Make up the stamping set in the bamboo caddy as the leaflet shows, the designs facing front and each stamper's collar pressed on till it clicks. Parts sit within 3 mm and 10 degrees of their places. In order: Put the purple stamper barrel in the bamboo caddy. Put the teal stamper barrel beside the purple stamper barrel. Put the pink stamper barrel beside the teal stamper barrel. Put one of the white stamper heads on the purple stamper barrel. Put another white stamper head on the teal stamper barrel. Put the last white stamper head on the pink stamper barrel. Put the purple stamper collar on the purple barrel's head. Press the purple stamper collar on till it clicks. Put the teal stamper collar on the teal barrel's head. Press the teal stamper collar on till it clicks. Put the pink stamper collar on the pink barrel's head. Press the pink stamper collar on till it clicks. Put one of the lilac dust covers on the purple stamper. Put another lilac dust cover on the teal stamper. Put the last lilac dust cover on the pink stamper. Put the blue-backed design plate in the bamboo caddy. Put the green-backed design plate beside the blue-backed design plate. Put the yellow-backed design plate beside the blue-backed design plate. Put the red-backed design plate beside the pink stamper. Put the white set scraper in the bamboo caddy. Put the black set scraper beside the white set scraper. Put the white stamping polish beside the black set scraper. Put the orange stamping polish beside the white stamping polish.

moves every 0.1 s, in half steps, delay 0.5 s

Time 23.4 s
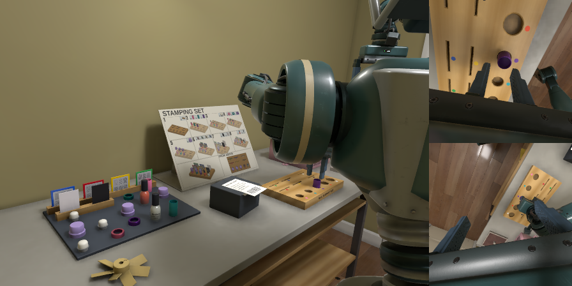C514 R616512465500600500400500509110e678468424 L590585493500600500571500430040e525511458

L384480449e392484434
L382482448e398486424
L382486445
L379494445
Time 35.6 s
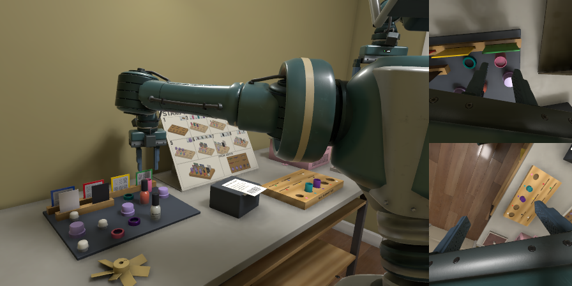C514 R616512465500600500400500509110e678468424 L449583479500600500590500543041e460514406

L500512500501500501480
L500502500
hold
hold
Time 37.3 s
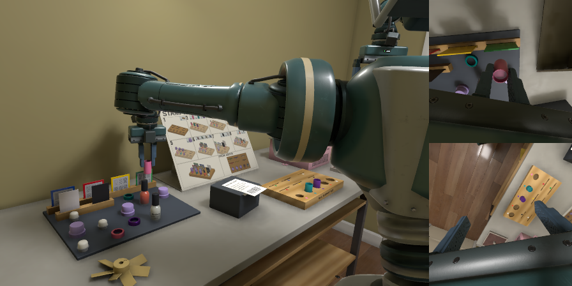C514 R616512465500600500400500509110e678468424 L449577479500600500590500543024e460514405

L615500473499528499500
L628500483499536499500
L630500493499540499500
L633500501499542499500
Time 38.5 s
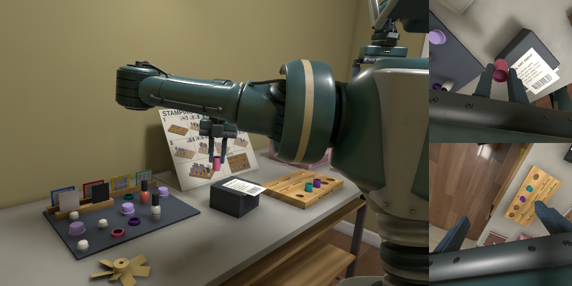C514 R616512465500600500400500509110e678468424 L512569467499600500598501478024e462509410

L614536516500530497500
L614548516499526499500
L604552515501518499500
L590548512501510499500
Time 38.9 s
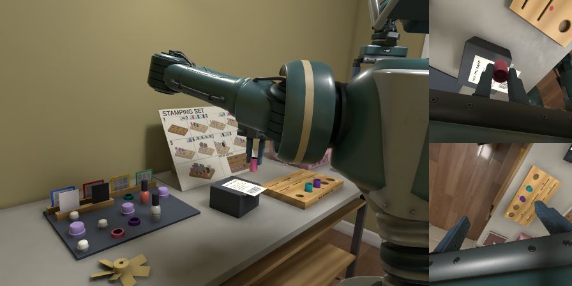C514 R616512465500600500400500509110e678468424 L541570469499600500585501447024e477502432

L557546509501504499500
L527544506
L510528504
L503510503
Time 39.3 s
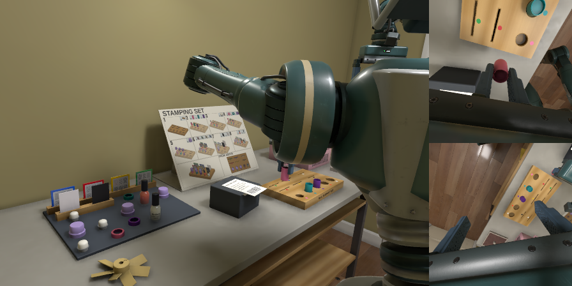C514 R616512465500600500400500509110e678468424 L565580472499600500573500431024e497504448

hold
hold
hold
L500502500
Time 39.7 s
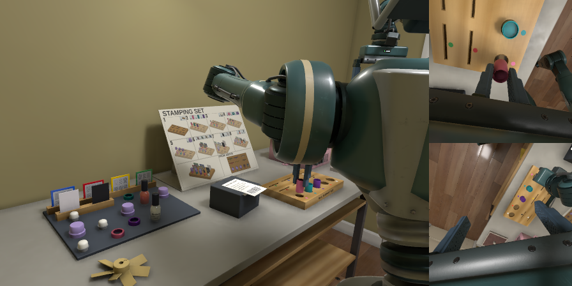C514 R616512465500600500400500509110e678468424 L573588474500600500571500430024e505509453

L500504500
L500508500
L500510500
L500512500
L499512501
L499512501
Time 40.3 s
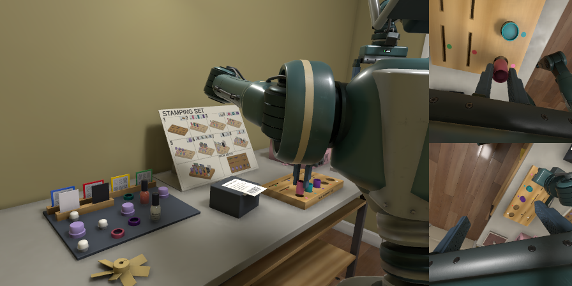C514 R616512465500600500400500509110e678468424 L574589474500600500571500430024e505510453

L500512500
L500512500
L500510500
L500510500
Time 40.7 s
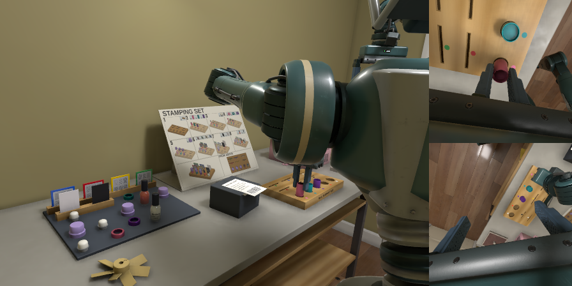C514 R616512465500600500400500509110e678468424 L574591474500600500571500430024e505511453

L500510500e504498501
hold
hold
L500500500
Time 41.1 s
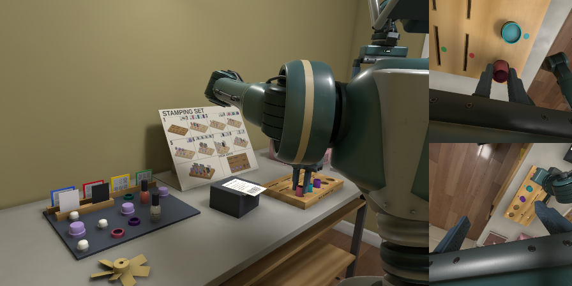C514 R616512465500600500400500509110e678468424 L573593474500600500571500430024e506512453

hold
hold
hold
hold
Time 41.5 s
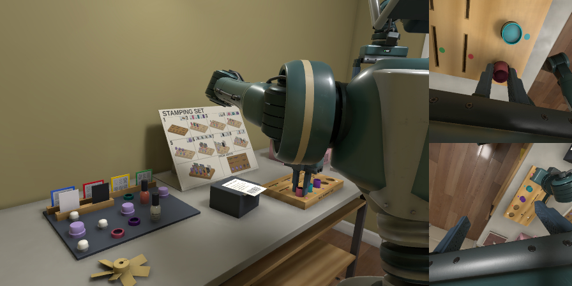C514 R616512465500600500400500509110e678468424 L573594474500600500571500430024e506512453

L500500500500500500511
hold
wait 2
L500490500
L497470500
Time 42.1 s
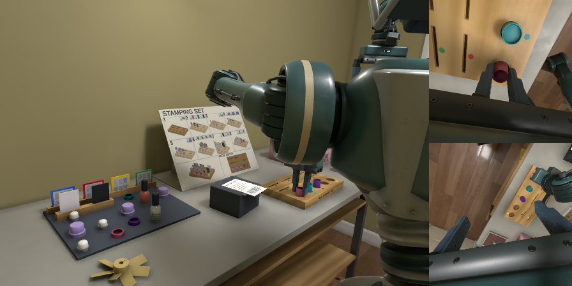C514 R616512465500600500400500509110e678468424 L574594474500600500571500430024e506512453

L490454496
L474452490
L448456479
L418458470
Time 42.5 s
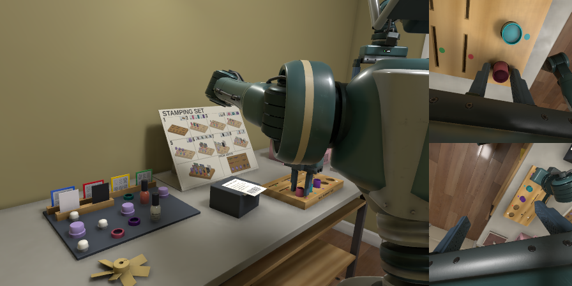C514 R616512465500600500400500509110e678468424 L573594474500600500571500430035e506511453

L397462461
L385470456e398488419
L380478453
L377490453
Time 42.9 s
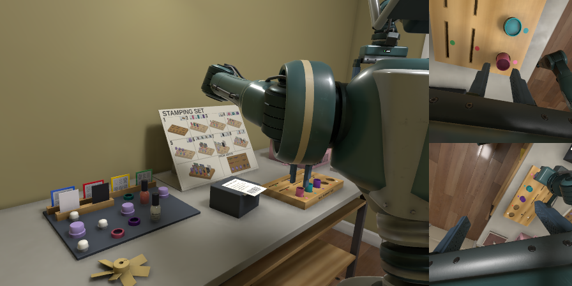C514 R616512465500600500400500509110e678468424 L569585472500600500571500430035e498506449

L372498452
L372502452
L372502452
L375504452499500504500
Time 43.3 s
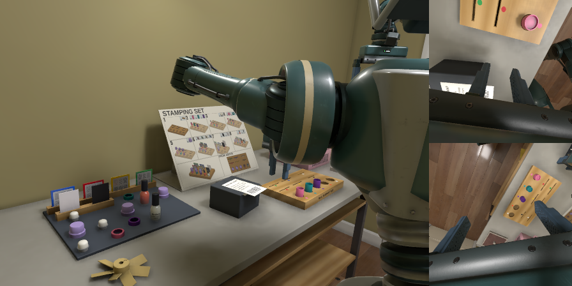C514 R616512465500600500400500509110e678468424 L546577463501600501571500430035e476504431

L374506451
L375506452e494556366
L372506452
L371506451
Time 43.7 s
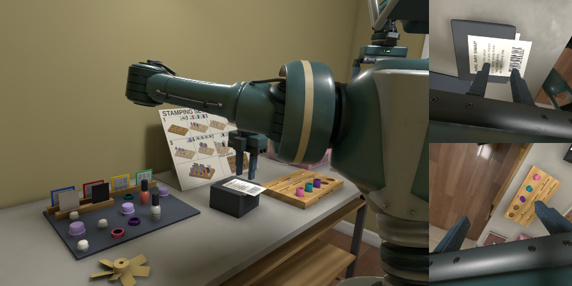C514 R616512465500600500400500509110e678468424 L519576453501600500571499430035e459513402

L372506449e522534409
L375506452e523526428
L375514455e521518446
L378532455499500501500e517510458
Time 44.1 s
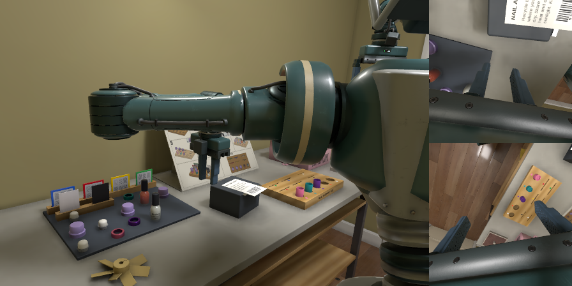C514 R616512465500600500400500509110e678468424 L492577442501600501571500430035e457525372

L384544455e513506468
L390548457e509506481
L404546462
L427538473
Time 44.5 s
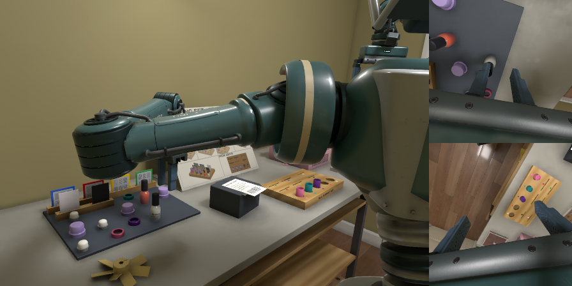C514 R616512465500600500400500509110e678468424 L465578431501600501571500430035e462531355

L453526483
L480512495
hold
hold
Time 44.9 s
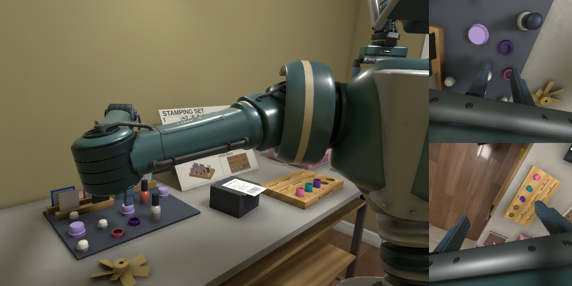C514 R616512465500600500400500509110e678468424 L441587422501600500571500430035e464533350

L503512503
L506524503e500508503
L504528501e501510501
L501526501
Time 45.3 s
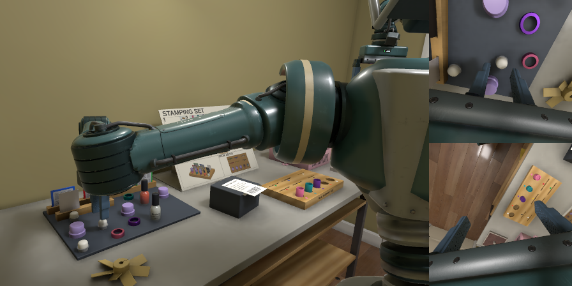C514 R616512465500600500400500509110e678468424 L433592419500600500571500430035e464532350

L500518500
L500508500500500500482
hold
hold
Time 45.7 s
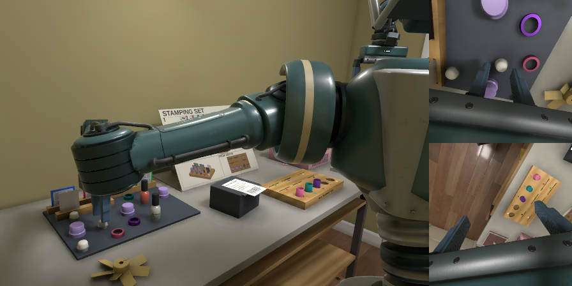C514 R616512465500600500400500509110e678468424 L434595419500600500571500430035e464533351

hold
L500496500
L504476501
L513456507
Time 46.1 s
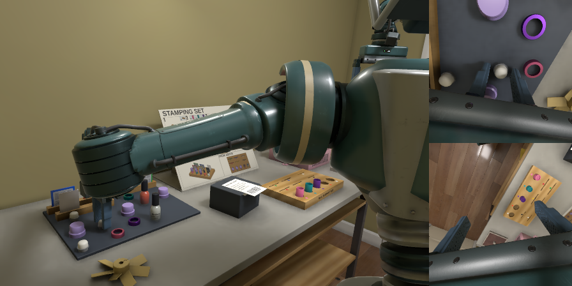C514 R616512465500600500400500509110e678468424 L434599419500600500571500430028e464534351

L539444517e499496501
L563438529e497498506
L582434538e493496513
L595430545e487490529
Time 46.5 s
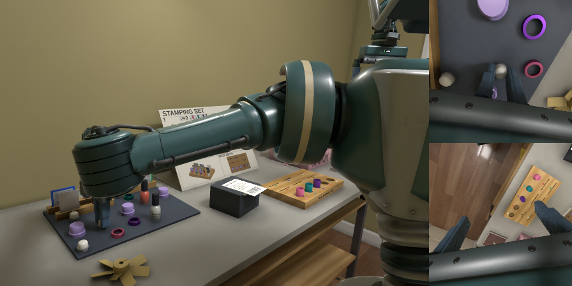C514 R616512465500600500400500509110e678468424 L434598419500600500571500430019e464533351

L595444545e484490537
L593464543e483488544
L604482550e481484556
L615492555e478474573
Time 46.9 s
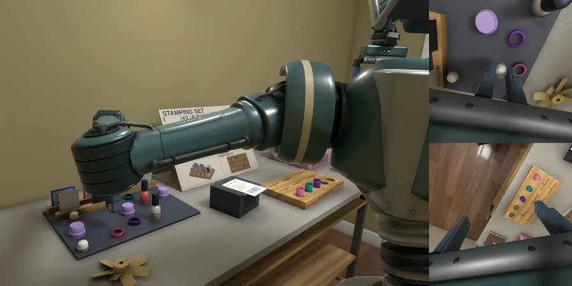C514 R616512465500600500400500509110e678468424 L442587423500600500571500430019e464532351

L621496558e481468591
L621498558
L622498557
L622498557
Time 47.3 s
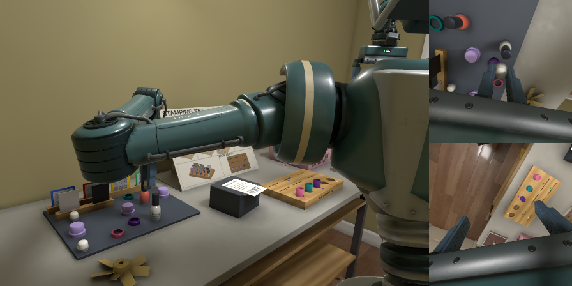C514 R616512465500600500400500509110e678468424 L465574434499600500571500430019e459529362

L621498558
L625498559e537442636
L624500558
L622498559
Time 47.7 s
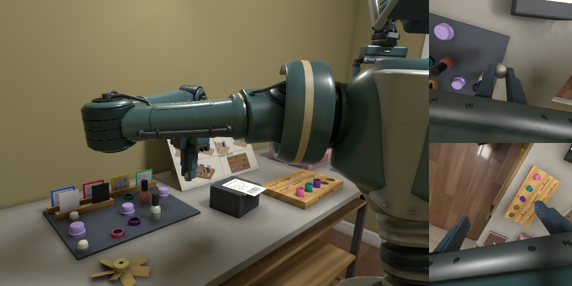C514 R616512465500600500400500509110e678468424 L492573447499600500571500430019e456520384

L622500559
L625504559
L622510559
L622512559e608494587
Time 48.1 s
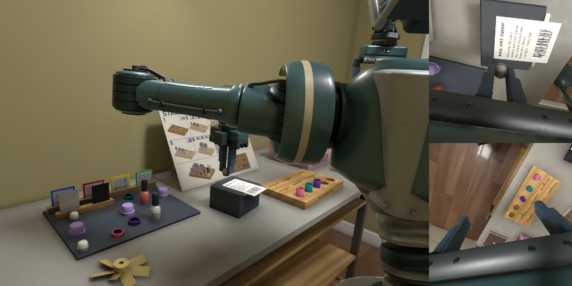C514 R616512465500600500400500509110e677468424 L519573459499600499571500430019e464508414

L622516559e612496574
L622516559
L622516559
L619518557
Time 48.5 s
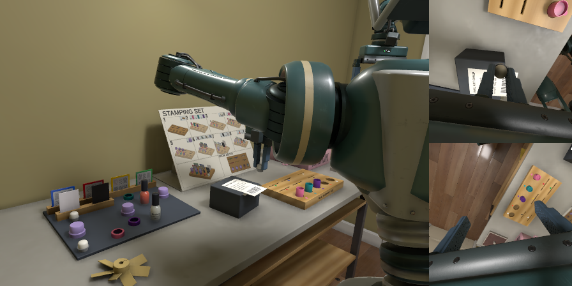C514 R616512465500600500400500509110e677468424 L545573471499600499571500430019e484503439

L604518550
L579518541503500497500
L551526528
L523534516
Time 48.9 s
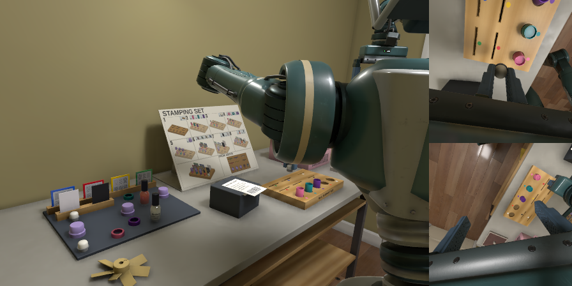C514 R616512465500600500400500509110e678468424 L572577484498600499571501430019e510504454

L509524511
hold
hold
hold
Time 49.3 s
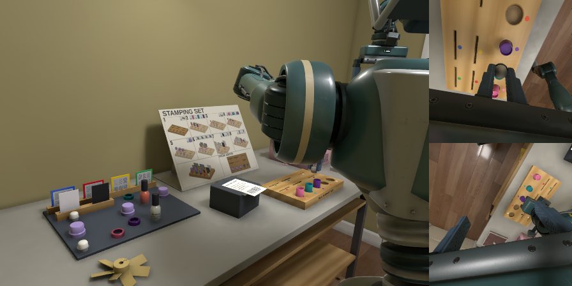C514 R616512465500600500400500509110e678468424 L593581493499600500571500430019e529510458

hold
hold
hold
L499500501
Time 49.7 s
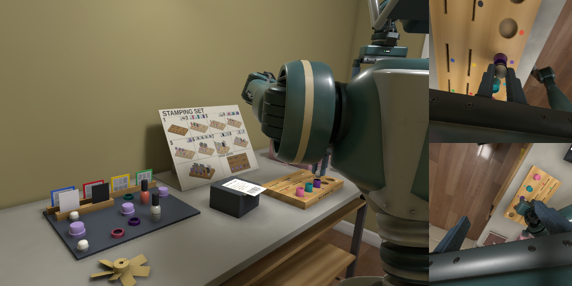C514 R616512465500600500400500509110e678468424 L595585495500600500571500430019e531512458

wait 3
L500502500
L500504500
L501508501
L501510501
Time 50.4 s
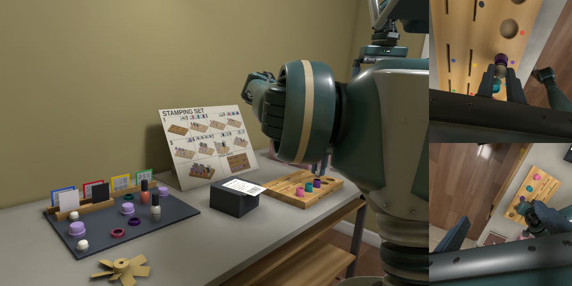C514 R616512465500600500400500509110e678468424 L594585495500600501571500430019e531512458

L500512500
L500512500
L500512500
L500510500
L500510500
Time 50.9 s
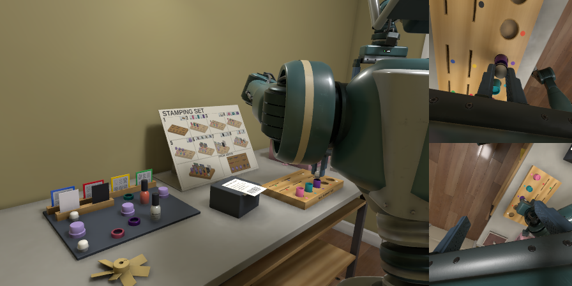C514 R616512465500600500400500509110e678468424 L595586495500600500571500430019e531513458

L500510500
L499508501
L500500500
hold
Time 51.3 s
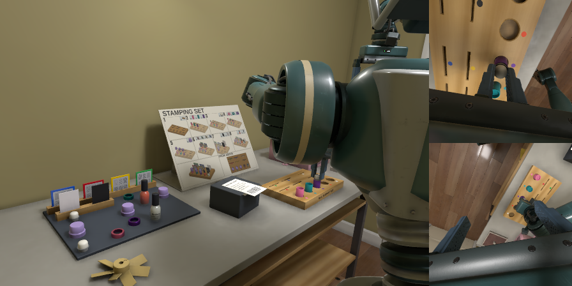C514 R616512465500600500400500509110e678468424 L595589495500600500571500430019e532514458

hold
hold
hold
hold
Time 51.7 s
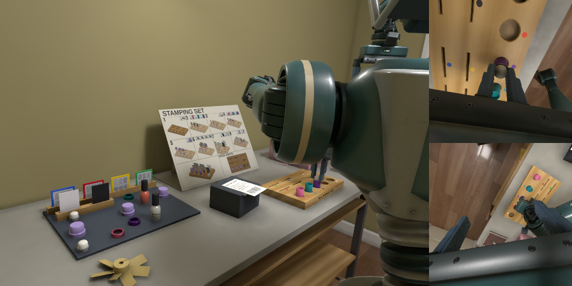C514 R616512465500600500400500509110e678468424 L595590495500600501571501430019e532514458

L500500500500500500511
hold
hold
hold
L497488500
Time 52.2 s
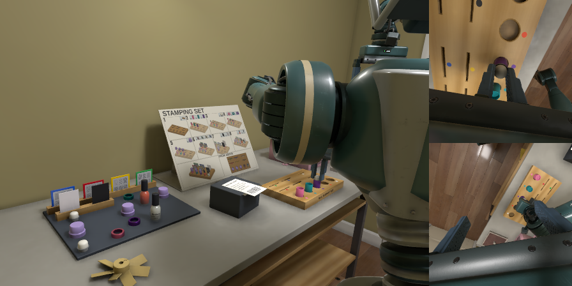C514 R616512465500600500400500509110e678468424 L595590495500600501571500430019e532514459

L494466497
L484456491
L465464479
L441476464499500499506
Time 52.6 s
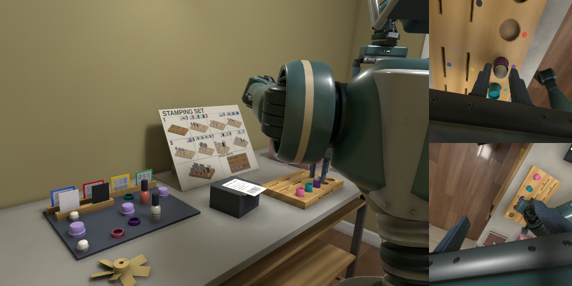C514 R616512465500600500400500509110e678468424 L595590495500600501571500430030e532514458

L412484448
L395486437
L386486432
L386488432499500501500
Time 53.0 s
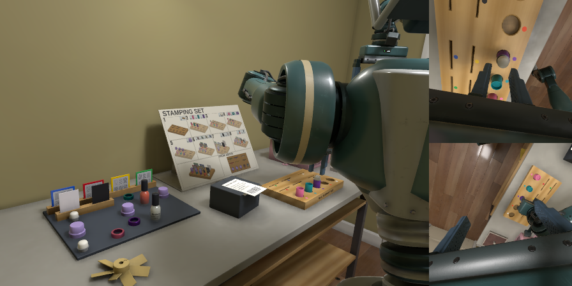C514 R616512465500600500400500509110e678468424 L590582493500600501571501430030e526509458

L383488432e391486432
L382490431
L382494431
L382498431
